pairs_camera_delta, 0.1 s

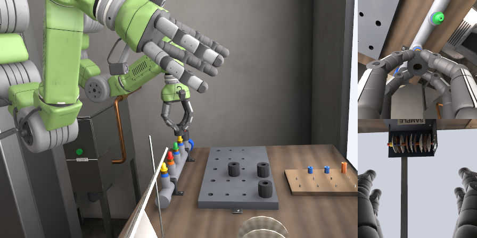R 47 -78 427, 86 52 -3, 20 -27 94, 126, tips 18 -74 147, 18 74 147, -18 74 147, -18 -74 147. L -1 24 1003, 10 96 26, -96 17 -24, 7, tips 19 12 146, 18 -12 146, -18 -12 146, -18 13 146. Base. Camera 409, -10 -96 -26

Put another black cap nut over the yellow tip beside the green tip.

R: position x=+0 y=+0 z=+0 index index_x=+0 index_y=+0 index_z=+0 middle middle_x=+0 middle_y=+0 middle_z=+0 | L: position x=+1 y=+14 z=+3 rotation rx=+0.0 ry=+0.0 rz=-0.1 grip=-7 thumb thumb_x=-1 thumb_y=-7 thumb_z=-3 index index_x=+0 index_y=+10 index_z=-4 middle middle_x=+0 middle_y=+9 middle_z=-4 ring ring_x=+0 ring_y=-10 ring_z=-4
